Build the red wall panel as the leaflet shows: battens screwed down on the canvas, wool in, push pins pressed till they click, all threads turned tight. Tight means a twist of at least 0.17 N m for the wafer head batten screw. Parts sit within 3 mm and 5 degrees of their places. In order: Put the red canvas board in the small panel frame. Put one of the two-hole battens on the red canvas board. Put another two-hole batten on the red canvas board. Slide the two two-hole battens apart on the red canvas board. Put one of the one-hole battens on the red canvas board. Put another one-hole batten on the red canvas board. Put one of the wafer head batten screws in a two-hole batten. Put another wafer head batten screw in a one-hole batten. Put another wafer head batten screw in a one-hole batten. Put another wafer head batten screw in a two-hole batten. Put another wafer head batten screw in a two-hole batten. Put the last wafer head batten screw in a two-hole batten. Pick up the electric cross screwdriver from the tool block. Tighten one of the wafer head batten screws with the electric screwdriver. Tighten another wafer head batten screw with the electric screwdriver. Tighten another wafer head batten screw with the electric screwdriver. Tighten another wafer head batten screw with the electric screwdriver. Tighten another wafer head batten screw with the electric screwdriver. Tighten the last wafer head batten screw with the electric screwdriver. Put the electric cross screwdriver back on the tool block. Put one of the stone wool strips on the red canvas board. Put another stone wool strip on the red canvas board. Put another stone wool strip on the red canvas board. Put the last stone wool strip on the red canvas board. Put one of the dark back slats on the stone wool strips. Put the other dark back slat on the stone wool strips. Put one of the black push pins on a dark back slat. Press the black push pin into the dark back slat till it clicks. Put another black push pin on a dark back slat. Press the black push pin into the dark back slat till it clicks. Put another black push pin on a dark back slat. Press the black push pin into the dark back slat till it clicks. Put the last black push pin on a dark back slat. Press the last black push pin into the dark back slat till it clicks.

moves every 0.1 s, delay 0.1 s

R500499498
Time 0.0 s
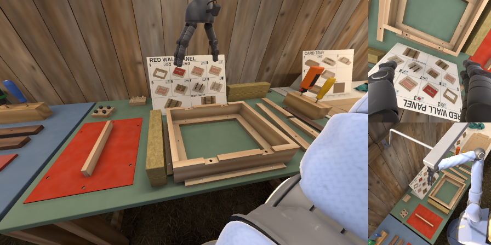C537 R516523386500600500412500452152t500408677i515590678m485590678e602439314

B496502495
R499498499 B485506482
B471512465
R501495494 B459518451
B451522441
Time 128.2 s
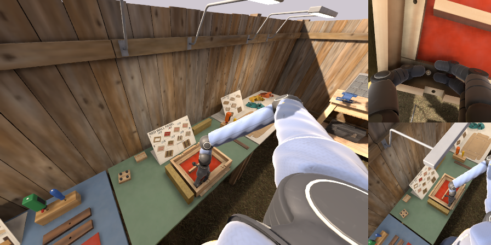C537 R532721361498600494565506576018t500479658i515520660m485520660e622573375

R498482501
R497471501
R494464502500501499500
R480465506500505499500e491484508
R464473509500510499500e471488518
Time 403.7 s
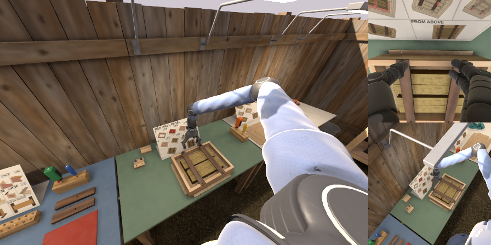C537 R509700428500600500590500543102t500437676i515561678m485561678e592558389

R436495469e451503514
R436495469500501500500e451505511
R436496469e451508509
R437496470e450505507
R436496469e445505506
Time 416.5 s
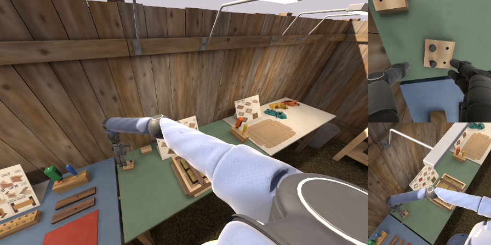C537 R377715404500600500527500404095t500440677i515558678m485558678e473596364

R500498498500501500500
hold
hold
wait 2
R500499497
hold
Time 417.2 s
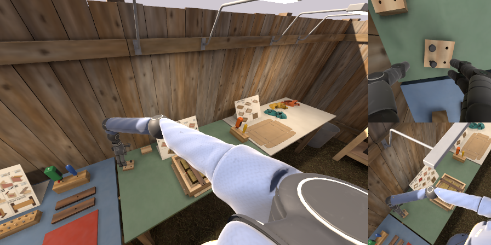C537 R377714404500600500526500403095t500440677i515558678m485558678e473596364

hold
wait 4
R500498498t500509500i500492500m500492500
Rt500513499i500488500m500489500
Rt500512498i500488498m500489498
Rt500511491i500488490m500488490
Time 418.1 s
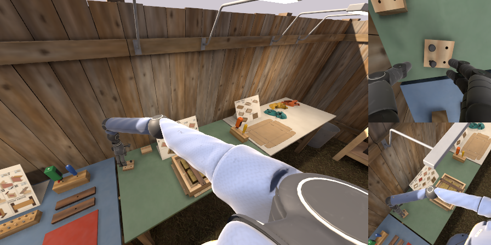C537 R377714404500600500526500403078t500450676i515550678m485550678e473596364

Rt500511487i500488484m500488485
Rt500512485i500489485m500489485
Rt500509493i500501501m500501501
Rt500506500i500498503m500497502
Rt500495503i500497496m500497496
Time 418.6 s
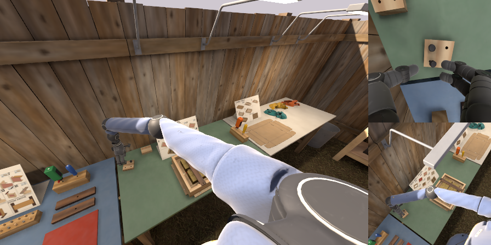C537 R377714404500600500526500403048t500467661i515537666m485537666e473596364

Rt500496498i500497493m500497493
Rt500499496i500499495m500499495
Rt500503496i500499499m500499499
hold
Rt500500501i500497499m500497499
Rt500507498i500492497m500492497
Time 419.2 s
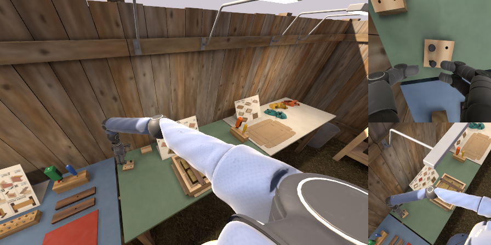C537 R377714404500600500526500403042t500466659i515531660m485531660e473596364

Rt500501500i500499500m500499500
R500502498i500502501
R500508499
R500514499
R500516499m500501500
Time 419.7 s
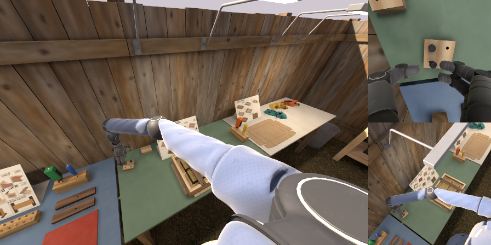C537 R377719404500600500526499403041t500467659i515531660m485530660e471597362

R500515499
R500512499
R500509498
R501507498
R501505498
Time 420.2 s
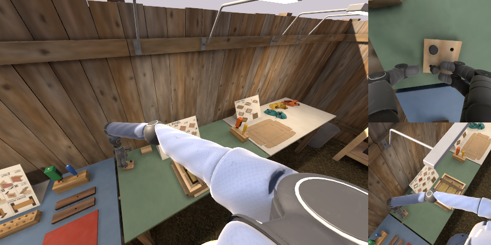C537 R377725404500600500526500403041t500467659i515531660m485531660e468601358

R501504498
R500502498
hold
hold
hold
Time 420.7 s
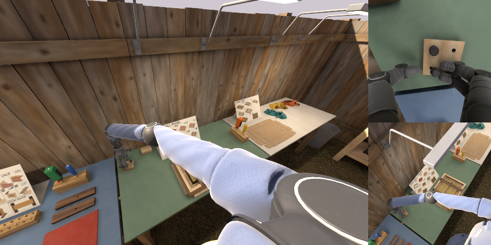C537 R377727404500600500526500403041t500467659i515531660m485531660e467602357

hold
Rt500505500i500496500m500496500
Rt500513500i500488500m500488500
Ri500488500m500488500
Rt500506500i500493500m500494500
Rt500498499i500500499m500500499
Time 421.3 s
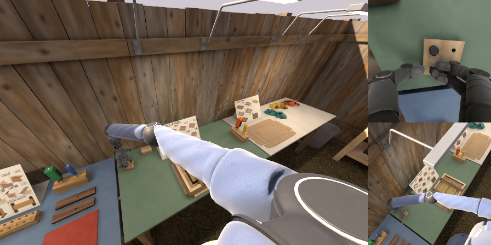C537 R377727404500600500526500403018t500479659i515520660m485520660e467602357

Rt500497500i500497500m500497500
Rt500501500
Rt500504500
Rt500502499i500499499m500499499
Rt500503499i500498499m500498499
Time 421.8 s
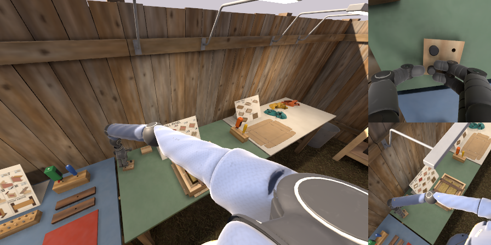C537 R376727404500600500526500403015t500480658i515517660m485517660e467602357

Rt500500499i500499500m500499500
Rt500501500i500498500m500498500
Rt500501500
Rt500501501i500501501m500501501
hold
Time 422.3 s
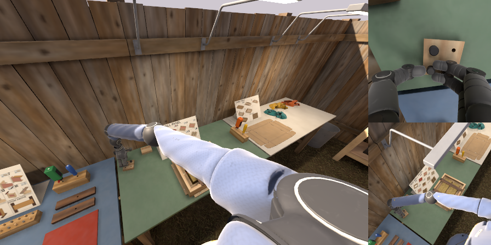C537 R377727404500600500526500403012t500481658i515516660m485516660e467602357

Ri500501500
Rm500501500
hold
hold
R501500498
hold
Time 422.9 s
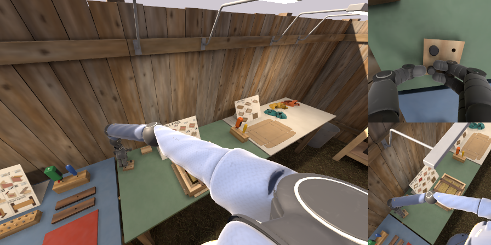C537 R377727404500600500526500403013t500481659i515517660m485517660e467602357

hold
hold
hold
hold
hold
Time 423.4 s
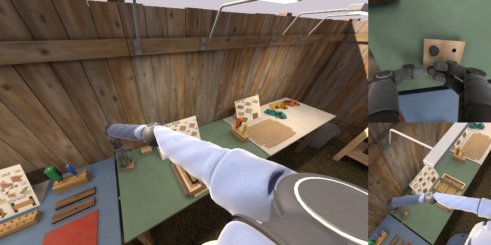C537 R377727404500600500526500403013t500481659i515517660m485517660e467602357

hold
R502499497
hold
hold
R501498498
hold
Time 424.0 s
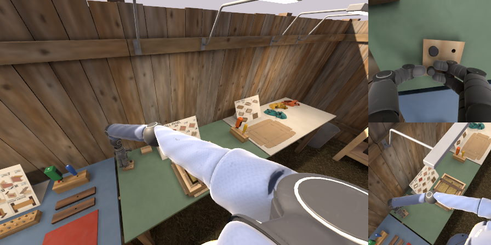C537 R377727404500600500526500403013t500481659i515517660m485517660e467602357

Rt500504500i500497500m500497500
Rt500505500i500495500m500495500
Rt500505500m500495500
Rt500500499i500500499m500499500
Rt500502498i500499499m500498498
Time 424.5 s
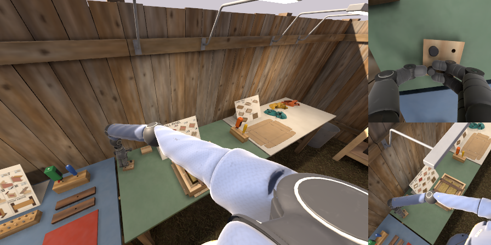C537 R377727404500600500526500403008t500484659i515514660m485515661e467602357

Rt500504497i500497498m500497497
Rt500505497m500496497
hold
Rt500505498i500496499
Ri500496498m500496499
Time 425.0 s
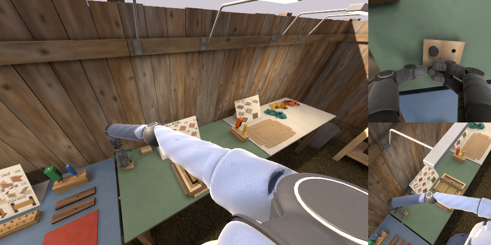C537 R377727404500600500526500403007t500485658i515514660m485514659e467602357

hold
hold
R501493498
R501486498
R502478498
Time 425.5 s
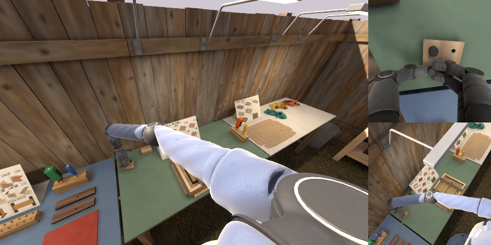C537 R377725404500600500526500403006t500485658i515513660m485514660e469601359

R504474496
R514475489
R525478483
R534478480
R541477476
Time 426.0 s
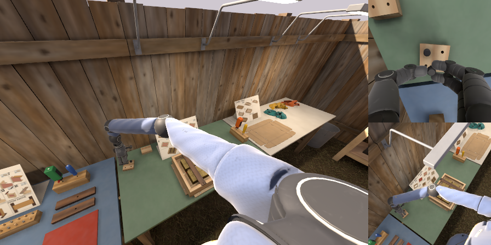C537 R384714400500600501526501403006t500485658i515513660m485514660e488597373

R547476474
R554479476e555480528
R561483479e554458530
R568489484e554458526
R570495488e554465520
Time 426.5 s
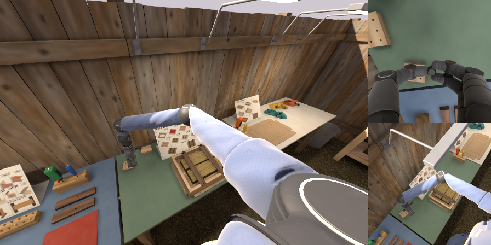C537 R412703389499600502526502403006t500485658i515513660m485514660e518584389

R571498492e556475515
R570499493e561485511
R571499492e566493507
R570498492
R570498493
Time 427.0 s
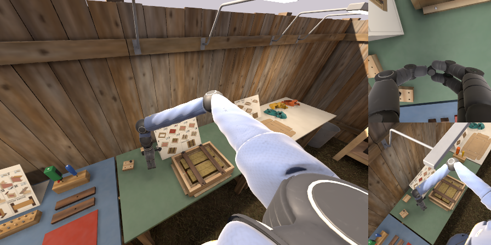C537 R448702385499600501526501403006t500485658i515513660m485514660e551575394

R570499492
R569499492e565494493
R569498493
R570498493
R569498492
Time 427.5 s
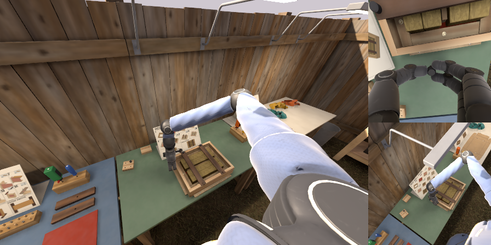C537 R485702382499600501526501403006t500485658i515513660m485514660e587573390

R569498492
R569498492e565492474
R569498492
R567497492
R569498492
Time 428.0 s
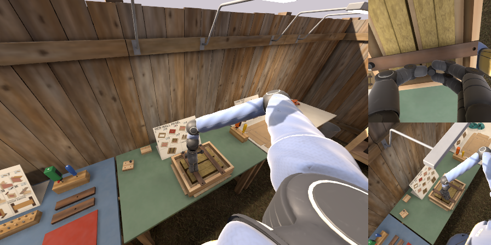C537 R521702379500600500526501403006t500485658i515513660m485514660e622569375

R570498492
R568498492e559490454
R566498493
R558498494
R551499493
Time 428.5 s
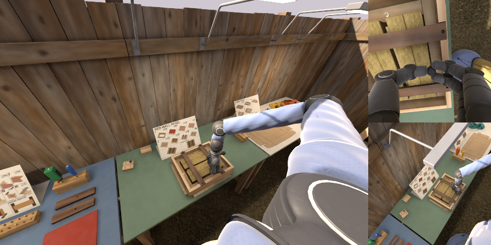C537 R556702376500600500526500403006t500485658i515513660m485514660e652565352

R538499495
R526501497
R514504498t500504498m500495497
R506505498
R501503499
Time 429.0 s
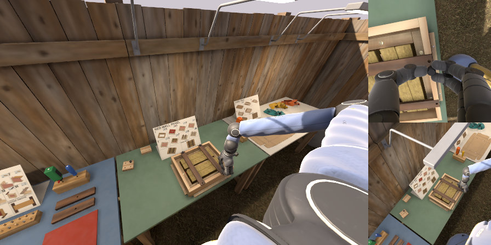C537 R572703375500600500526500403006t500485658i515513659m485514660e660564342

R500500499
hold
hold
hold
hold
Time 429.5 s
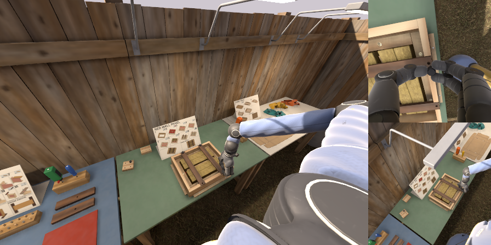C537 R572704375500600500526500403006t500485658i515513659m485514660e660564342

hold
R498499500
hold
hold
R499498499
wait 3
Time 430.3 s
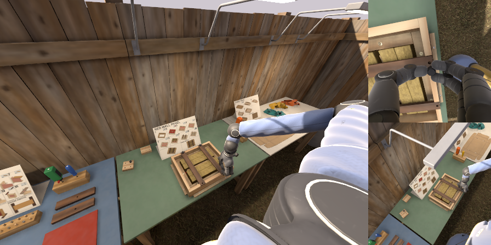C537 R572704375500600500526500403006t500485658i515513659m485514660e660564342

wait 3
R500503500
R500507502
R500508502
R499506501
R500504499
R500504498
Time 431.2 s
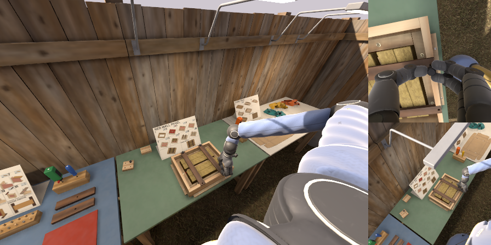C537 R572708376500600500526500403006t500485658i515513659m485514660e658565344

R500505498
R500505499
R499505499
R499504499
R499503499
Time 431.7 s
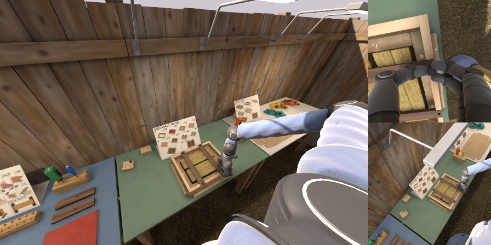C537 R572711376500600500526500403006t500485658i515513659m485514659e658566345

hold
hold
hold
Rt500502499i500498499m500498499
Rt500500499i500499500m500499500
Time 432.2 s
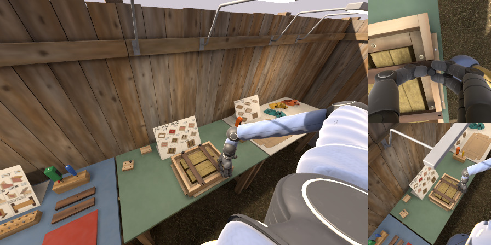C537 R572711376500600500526500403006t500485658i515513659m485514659e657566345

Rt500499500i500501500m500501500
Rt500497500i500503500m500503500
Rt500496500i500504500m500504500
Ri500504500m500504500
Rm500503500
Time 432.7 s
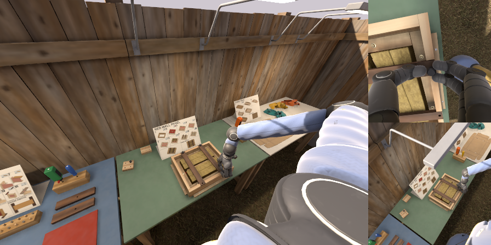C537 R572712376500600500526500403016t500480658i515517659m485518659e657566345

Rm500501500
R500494498i500501501
R500487498i500501501m500501501
R501482495
R502483488i500501501
R502489484
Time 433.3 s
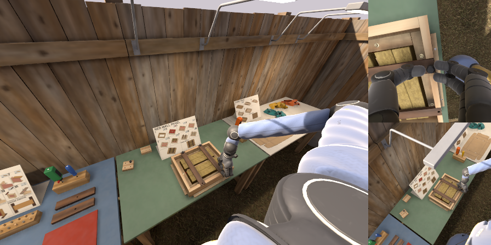C537 R572707375500600500526500403017t500479658i515518659m485519660e660565342

R502496485
R502502490
R501506495
R500508498
R499507498
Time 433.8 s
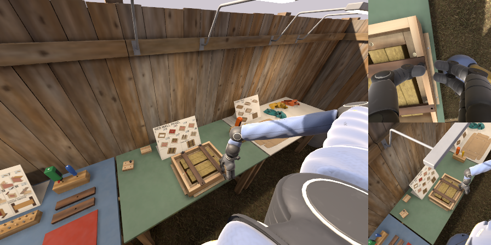C537 R573708370500600500526500403017t500480657i515519660m485519660e661565341

R499507498t500499501
R500507498t500497503
R500507498
Rt500496505
Rt500495505
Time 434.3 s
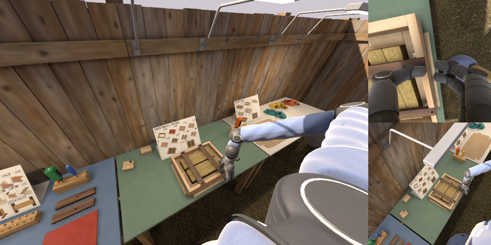C537 R573710371500600501526501403016t500481656i515519660m485519660e661566342

Rt500495505
R500502498t500495506
R500498498t500491506i500504500m500503500
R500490498t500490506
R493482500499501500500t500490505i500503500
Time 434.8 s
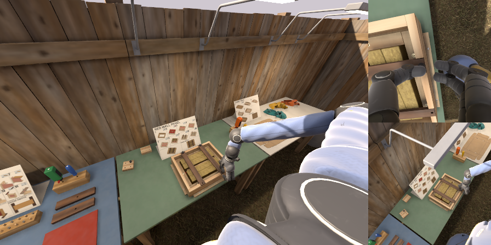C537 R574709370500600501526501403021t500478659i515521660m485521660e661565341

R481478503499502500500t500497500
R464482506500504499500t500503497
R446492510500506499500t500505496e462507544
R435500513500507500500e451508552
R431502514500507500500t500502499e444510552
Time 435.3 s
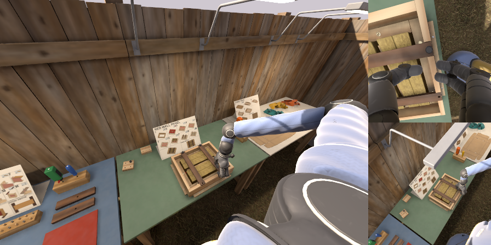C537 R556702374500600500519500402025t500475659i515523660m485522660e646567357

R433502512500507500500e442510547
R432502511500507500500
R434502512500507500500
R433502512500508500500
R432502512501508500500
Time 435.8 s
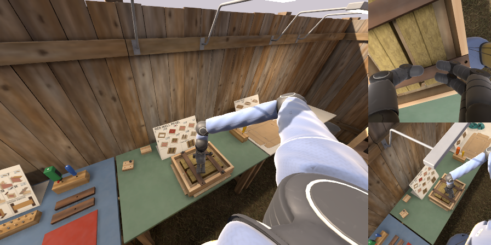C537 R521704380500600500506500400024t500476659i515523660m485522660e615573379

R432502512501507500500e438509527
R432501513500507501500e438506523
R432501513500507501500
R432502512501507500500
R433502512501507500500
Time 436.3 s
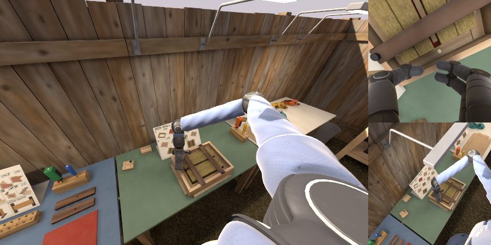C537 R486706387500600499492499400024t500476659i515523660m485522660e580577391

R434501512501507501500
R433502513501508501500e438507506
R433502513501508500500
R433502512501507500500
R433502512501507501500
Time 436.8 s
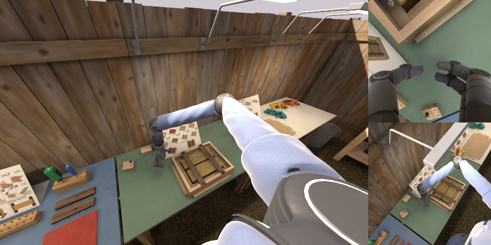C537 R450708394501600499478499402024t500476659i515523660m485522660e546582393

R434502512501507501500
R434501513501507500500
R434501513502507500500e431505486
R434502512502507501500e431505482
R434501512502507501500
